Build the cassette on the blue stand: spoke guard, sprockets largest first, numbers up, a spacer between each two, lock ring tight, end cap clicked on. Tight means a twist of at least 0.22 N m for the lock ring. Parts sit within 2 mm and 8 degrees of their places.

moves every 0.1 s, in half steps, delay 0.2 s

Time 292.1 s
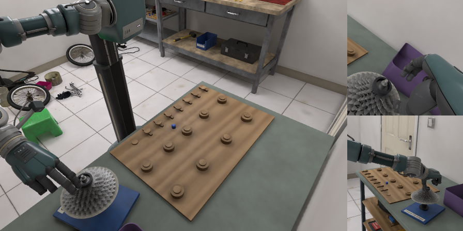C542 R431624329532594488578467448047t515516624i524578625m506577626r490540565l479539559e357564414

R502498504t524513500i500512500m500509502r500499504
Rt547534489i502541491m500533501r499504528l500499509
Rt550555472i502551482m499554492r495541552l494516537
Rt526565458i502548473m498556481r492594534l483556541
Rt495557459i501525482m498540478r493597501l480578517
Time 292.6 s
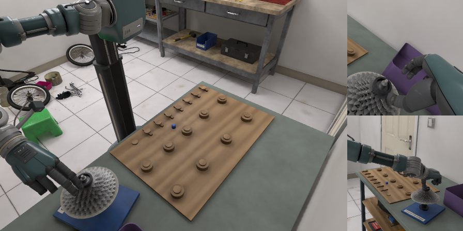C542 R431624329532594488578467448049t541528624i525595625m507590628r490538575l479538562e357564414

Rt485533476i500511490m499516488r498557483l484564490
Rt491512491i499502498l496530484
Rt497497504i494484514m499483512r501496503l500508492
Rt495482511i490452528m499442518r502463516l502488508
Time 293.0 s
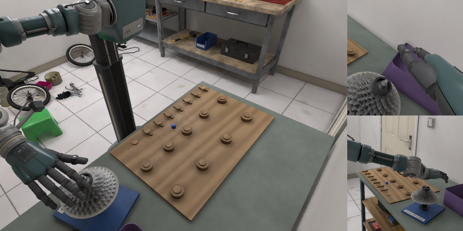C542 R431624329532594488578467448034t566595579i527640601m505648608r482634608l461603601e357564414

Rt484468513i492423525m500407491r505418502l509446513
Rt473457504i496430511m502418457r506413466l517424486
Rt470460493m504458454r505445451l515440462
Rt479474493r502483465l512476460
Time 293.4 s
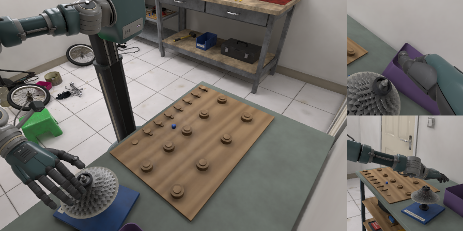C542 R431624329532594488578467448000t552585587i517596627m502586624r485595620l462599601e357564414

Rt490489497i501493498m500498493
Rt496498498i501496499m500500495r500499493
R501502502t498498499i500497499m500500496r500500495l500500498
R502514504e501518497
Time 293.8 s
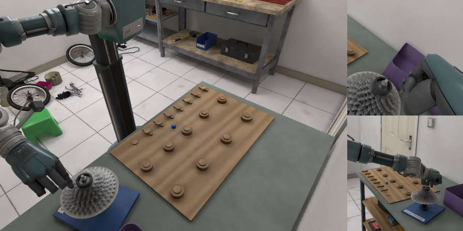C542 R431624329532594488578467448000t523546582i517551626m506544578r490540571l477539562e357564414

R504524505t499499499e502528495
R505528506e504522494
R505522506e505512493
R503512505e503510496
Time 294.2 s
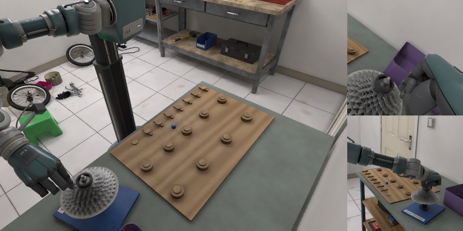C542 R431627329532594488578467448000t522544581i517548625m506544574r490540566l477539560e357566414

hold
hold
hold
R498498519
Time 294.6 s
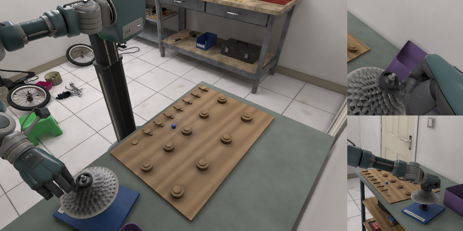C542 R432630329532594488578467448000t521544581i517548625m506544574r490540566l477539560e357568414

R494498534e482504518
R495498540e476510525
R502498541e481514520
R516498543i500498499
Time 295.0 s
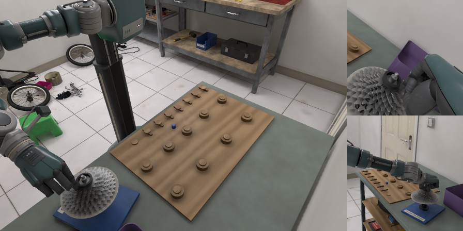C542 R431630332532594488578467447000t521544581i517550625m506544574r490540566l477539560e355568416

R528498540i500498500
R532498529
R533498518501500502500
R532500507i499503501
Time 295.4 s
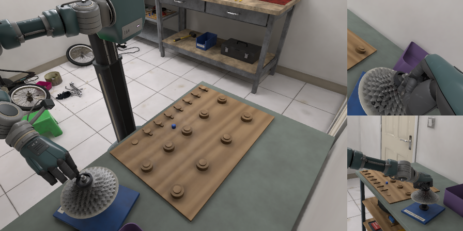C542 R431630339532594488578466448000t521544581i518544623m506544574r490540566l477539560e351568420

R533500500i499506502
R528498489i499507503
R523498478i499507502
R512498470i499506502
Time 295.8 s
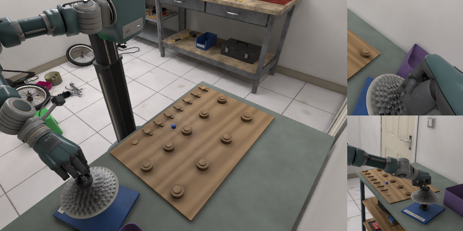C542 R438630342531594488579467448000t521543580i518543623m506544574r490540566l477539560e353566418

R501498466i499505502
R487498464i499503501
R480498467i499501500
R471496476
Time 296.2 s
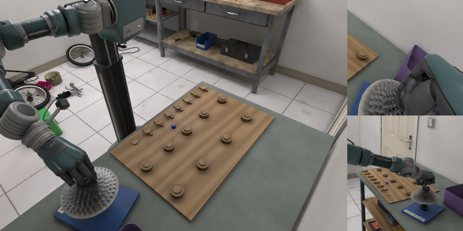C542 R442630337532594489579467448000t521544580i517552626m506544574r490540566l477539560e357568414

R465498483t499500500
R465498497i500497499
R469498508i500496499
R474498519i501495499
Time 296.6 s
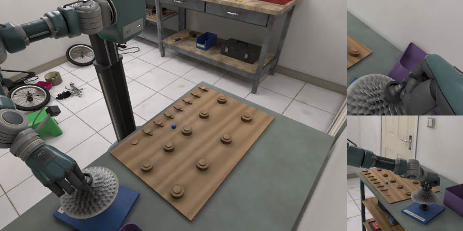C542 R437630330532594488579467447000t521544580i516555626m506544574r490540566l477539560e358569413

R482498527i501495498
R491498533i501494498
R501498539i501496499
R515498541i501495499
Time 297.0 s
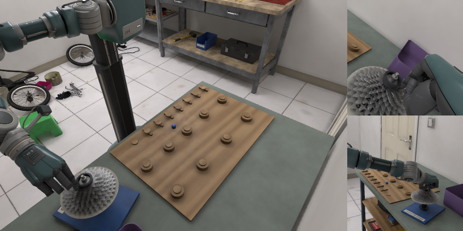C542 R431630331531594488578467447000t521544580i516553626m506544574r490540566l477539560e354569416

R525498539i501496499
R532500529
R531500518i499502501
R530500508i499502501
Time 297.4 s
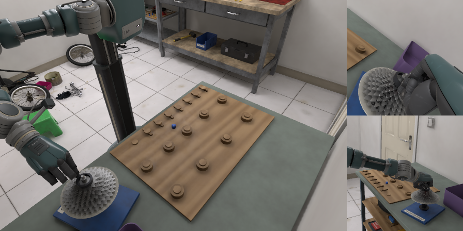C542 R432630339531594488578467447000t521544580i518543623m506544574r490540566l477539560e352567420

R530498499
R528498489i499503501
R521498479i499503501
R510498471i499504501
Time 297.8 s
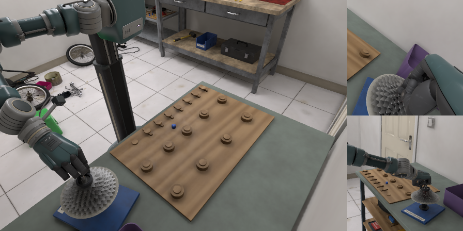C542 R438630341531594488579467448000t521543580i518542623m506544574r490540566l477539560e353566418

R501498464
R486498462i499505502
R474498464i499505502
R465496473i499504501
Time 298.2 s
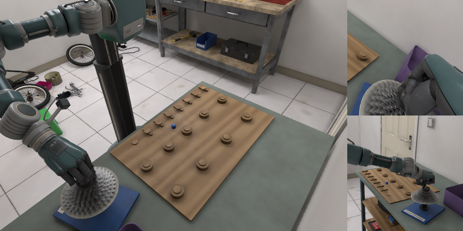C542 R442630337532594489579467448000t521543581i518545624m506544574r490540566l477539560e357568414

R461498479i500499500
R467500496t500501500i500498500
R470498508i500497499
R481496511
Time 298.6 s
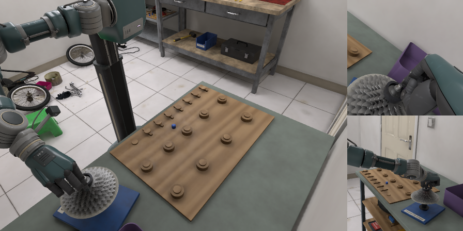C542 R436630330532594488578467447000t521544580i516554626m506544574r490540566l477539560e358569413

Ri500496499
Ri500495499
Ri501495498
Ri501495498
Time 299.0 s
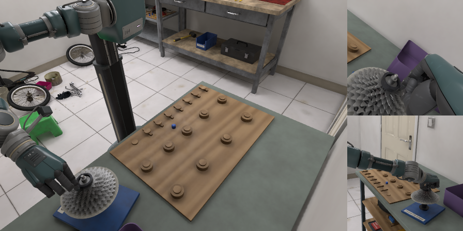C542 R432630331531594488578467447000t521544580i517552626m506544574r490540566l477539560e356569415

R497498517i501494498
R493498528
R494498538
R506498544i500496499
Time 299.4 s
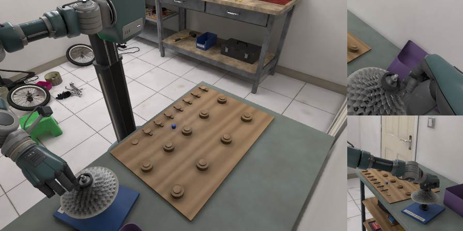C542 R432630331531594488578467447000t521544580i517551625m506544574r490540566l477539560e356569415

R519498544i500497499
R524498535i499502501
R527498525i500501500
R530500517i500502500
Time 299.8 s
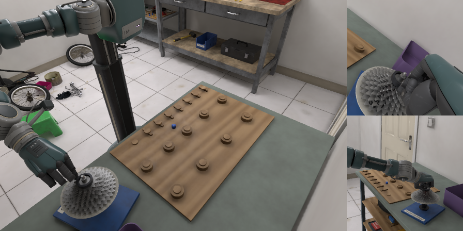C542 R431630338531594488578467447000t521544580i518543623m506544574r490540566l477539560e352567419

R533500509i500501500
R533500500t500501500i499502501
R528498489
R520498482i500502501
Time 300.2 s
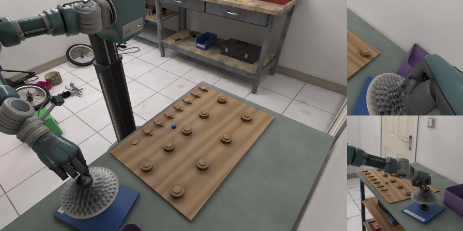C542 R436630342531594488579467448000t521543580i518543623m506544574r490540566l477539560e353566418

R508496476i500502501
R501496471i499503501
R488496466i499504501
R477498467i499502501
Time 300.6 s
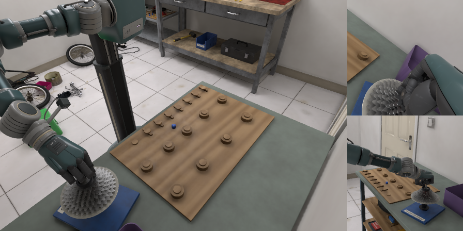C542 R442630339532594489579467448000t521544580i518545623m506544574r490540566l477539560e356567414

R468498475i500501500
R462498481i500498500
R465500492i501494498
R469498506i501492498
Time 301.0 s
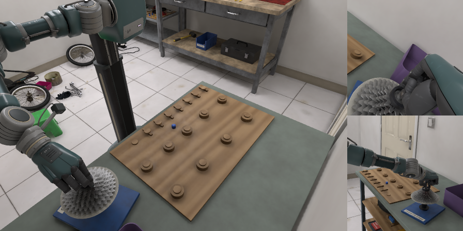C542 R440630333532594489579467448000t522544580i516553626m506544574r490540566l477539560e358569413

R481498511i501494499
R493498512i501494498
Ri501494498
R502498508i501494498
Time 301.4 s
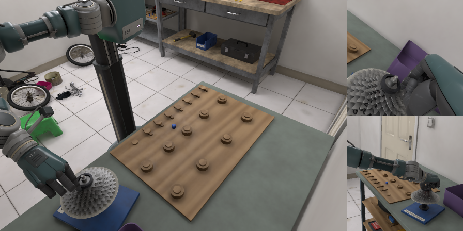C542 R433630330531594488578467447000t521544580i516552626m506544574r490540566l477539560e356569414

hold
R501498511
R494498520i501494498
R489498532
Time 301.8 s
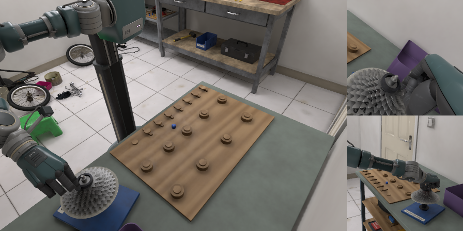C542 R433630330531594488578467447000t521544580i517551626m506544574r490540566l477539560e356569414

R493498541i501492498
R505498547e483504519
R518498547i501494498
R524498537i501496498
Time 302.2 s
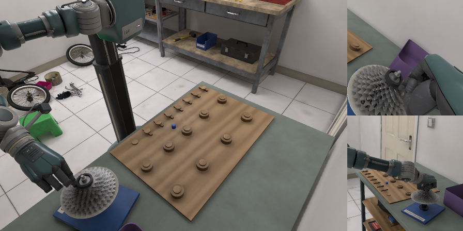C542 R429630335531594488578467447000t521544580i518545624m506544574r490540566l477539560e353568418

R528500526
R528502517i500501500
R528500509i499507503
R529498501
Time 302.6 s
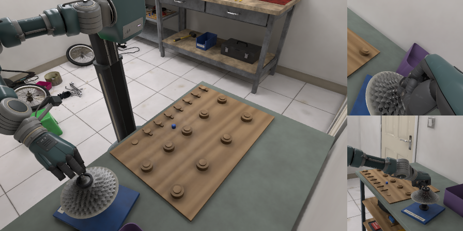C542 R435630342531594488579467448000t521544580i519540621m506544574r490540566l477539560e352567420

R526496490i499504502
R520496482
R510498475
R501498471
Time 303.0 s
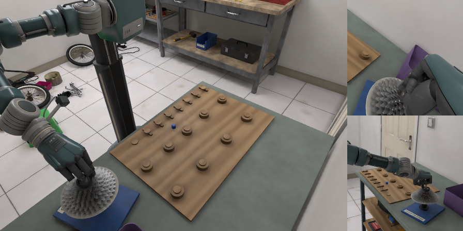C542 R440630340532594488579467448000t521544580i518547624m506544574r490540566l477539560e354566417

R489498468i499502501
R481498469i499502501
R480498481
Ri500497499
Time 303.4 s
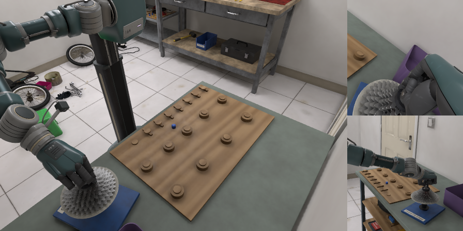C542 R442630334532594489579467448000t521544580i517551626m506544574r490540566l477539560e358568413

hold
R495498504500500500500i501494498
Ri501494498
Ri501493498
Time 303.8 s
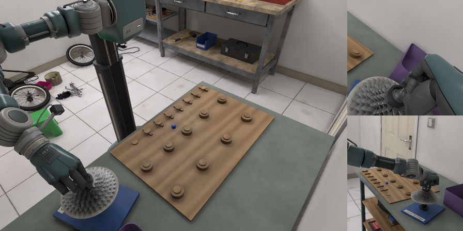C542 R440630332532594488579467448000t521544581i516554626m506544574r490540566l477539560e358569413

R495496504i501491497
R504482498i502490497
R511468495
R510472497
Ri500499500
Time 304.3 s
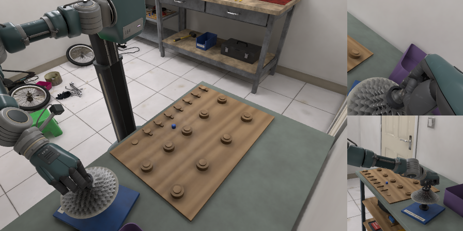C542 R440629331532594488578467447000t521544581i517549625m506544574r490540566l477539560e358569412

Ri499502501
hold
Ri499502501
Ri500502501
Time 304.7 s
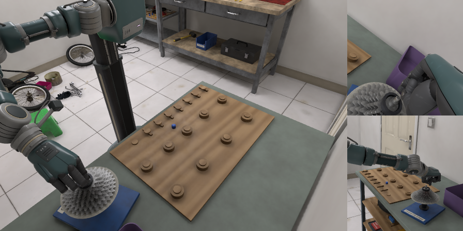C542 R441626331532594488578467447000t521544580i518545624m506544574r490540566l477539560e359568412

R502498504
hold
hold
R502496504
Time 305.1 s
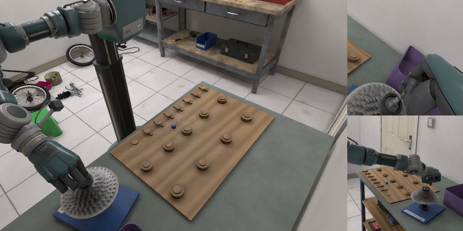C542 R442626331532594488578467448000t521544580i518548625m506544574r490540566l477539560e359568412

hold
hold
Rt500500502i499503501m500500501
Rt499498518i499517504m499501512
Rt497481538i501535504m499514534
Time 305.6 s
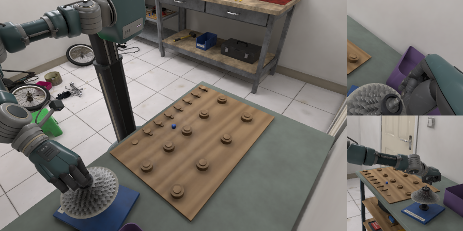C542 R442626331532594488579467448000t521544580i518548625m506544574r490540566l477539560e359568412

Rt495458540i504547500m499537546l501500500
Rt496448523i503538497m501557536
Rt497459508i503520497m501542516l501500500
Rt499459498i504511497m501526502
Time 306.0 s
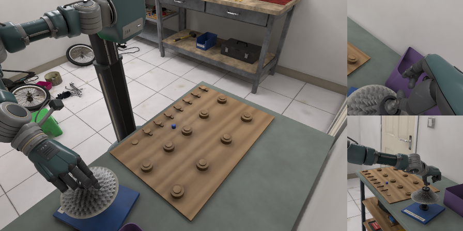C542 R443624330533594488578466448034t517529621i519589628m505567618r490540566l478539560e359568412

Rt501457493m501511499
Rt503453489
Rt505449485
Rt506445482m500501500
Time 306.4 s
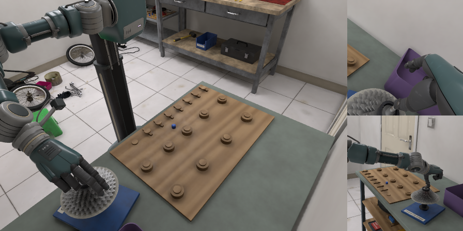C542 R444623329532594488578466448072t512518627i523605625m506604625r490540566l478539560e360568411

Rt507444480
R479520517502498504500t504475495i500495501m500495500
R474520519503492507500t504489497i500489501m500489500
R482518518502488508500t504503498i500489500m500488500
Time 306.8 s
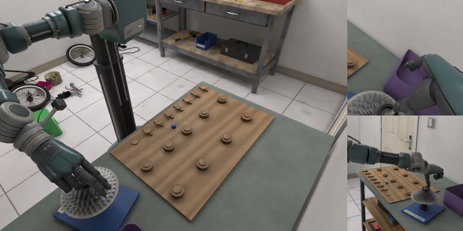C542 R445623329533593487578465448079t511512627i523605624m507606625r490540566l478539560e360569411

R494516510501486506500t500487499i500493499m500488500
R497510508499486507500i500492499m500488500
R495510507499484507500i500488500m500488500
R493514508499484507500i500488500m500488500
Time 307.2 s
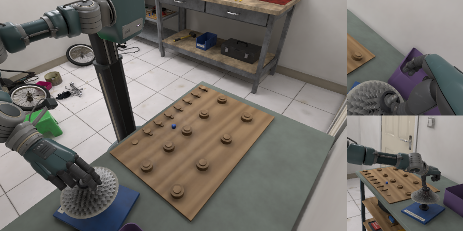C542 R440624332530595491583469454066t516510626i523592625m507591625r490540566l478539560e359569411

R491514509499484507500t499490498i501500500m500499500
R495500509498486505500t500507500i500499500m500499499r500500498l501500499
R495496509498486505500t500511501i500499500m500499499r500500497l501500498
R497496508498486505500t500499499i500495500m500495500r501500500l501500500
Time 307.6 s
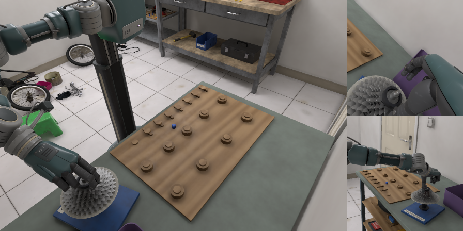C542 R439626332525597493590474464071t515496625i524583625m507581625r490540566l478539560e361570410

R496498506500486504500t500500499i500495500r500500501l500500501
R496498506500486504500t500505499
R496498506499486507500t500509499
R497498508499486507500t500509499
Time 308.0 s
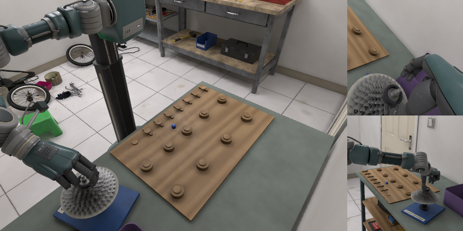C542 R438626333522597495594477473061t515502625i524578625m506577625r490540566l479539559e362570409

R495500507499486507500t500510500
R495500507500486504500t501514499i500492499m500493499r500500499l500500499
R496498506498486505500t500501500i500499500m499500500r500500501l501500500
R497498508499486507500t500502500m499500500
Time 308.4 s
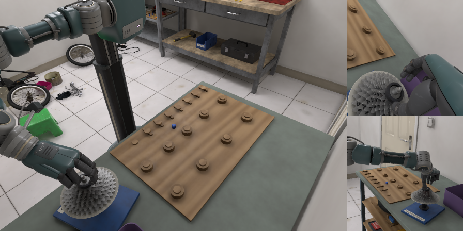C542 R437626334518598497597481482049t515512624i524577625m506576625r490540566l479539560e364570407

R497498508499486507500t499498500i500504500m500504500r500500501l500500501
R495500507501486506500i500502500m501502500
R496500506501484506500
R496500506498484505500
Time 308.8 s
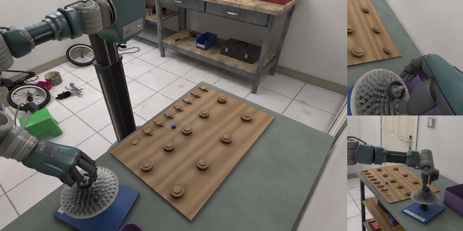C542 R436626335514599498599486494043t515518624i524576625m506576625r490540566l479539560e366571406

R497500508498486505500
R495500507499486507500
R496500506499486507500
R496502506499486507500
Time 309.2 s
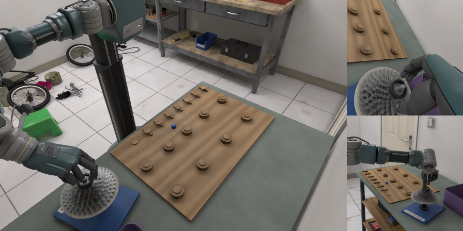C542 R435626336510599499599490504044t515517624i524576625m507576625r490540566l478539560e369571404

R497502508498486505500
R497504508500486504500
R496504506501486506500
R496506506499486507500
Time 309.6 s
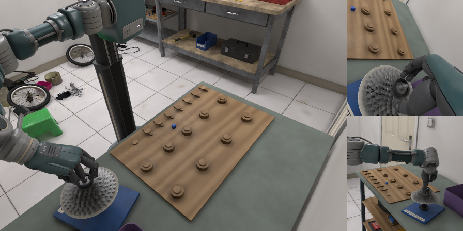C542 R435627337506600499599494515044t515517624i524576625m507576625r490540566l478539560e371571402

R499506507499486507500
R499512507499488507500m500500501
R498520505498490505500
R495522504500492504500
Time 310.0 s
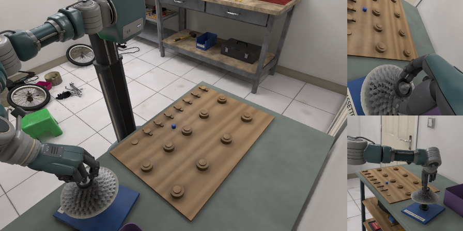C542 R434628337502600500597498524044t515517624i524576625m506576624r490540566l478539560e374572400

R493522503m500503503
Rm500504504
Rm501505505
hold
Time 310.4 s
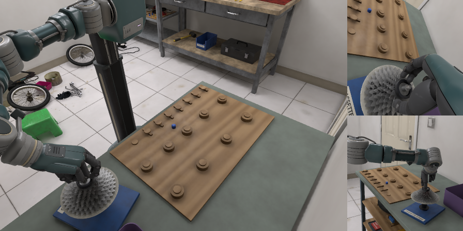C542 R435628337502600499596498529043t515517624i524576625m506574622r490540566l478539560e376572399

R498522501m501505505
R504526494m501506505
R505528491m501507506
R503528492m500508506
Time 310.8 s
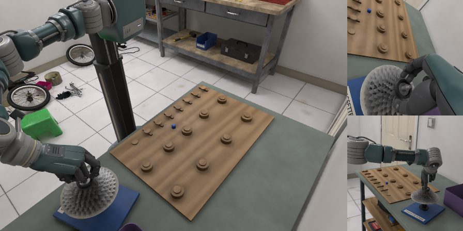C542 R435628337503600499596498529043t515517624i524576625m506573623r490540566l478539560e376572399

Rm500510506
Rm499511507
Rm499513507
hold
